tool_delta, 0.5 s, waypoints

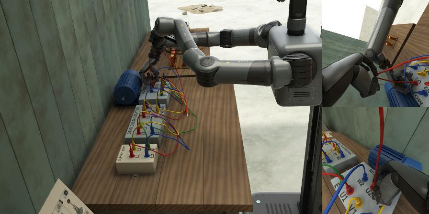R -120 741 1649, 21 89 -40, -95 9 -30, 0, tips 14 34 109, 25 55 112, 6 45 64, -14 43 57. L -93 549 1628, -52 82 25, -19 17 -97, 0, tips 18 -37 108, 24 -53 110, 6 -45 64, -14 -43 57. Base. Camera 814, -5 47 88, 100 10 0

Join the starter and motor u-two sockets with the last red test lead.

R500500499500500500510t504494498i501510497m500499511r500497510 L500500500500500500501t500493497i499506496m500500500r500500500 B500500500
